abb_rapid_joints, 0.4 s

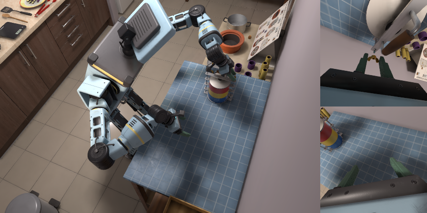R joints 121 62 -83 128 -105 65 35, 505 -193 204, 51 35 -78, 57 -82 1, 92. L joints 135 35 -100 97 -110 80 -102, 640 199 224, 55 14 -82, -25 97 0, 32. Torso joints 386. Base. Camera 760 -824 1376, -30 49 -82, 91 41 -9
T_ROB_R: MoveAbsJ [121.0,62.3,-82.7,128.2,-104.6,64.5,35.0], vmax, fine, tool0;
T_ROB_R: g_MoveTo 91.6;
T_ROB_L: MoveAbsJ [135.5,35.4,-100.0,96.7,-110.3,79.9,-101.9], vmax, fine, tool0;
T_ROB_L: g_MoveTo 32.4;
Set_torso [385.7];
Set_base [0.0,0.0,0.0];

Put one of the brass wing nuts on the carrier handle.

T_ROB_L: MoveAbsJ [135.0,35.5,-100.1,96.8,-110.7,79.5,-101.6], vmax, fine, tool0;
T_ROB_L: g_MoveTo 0.3;
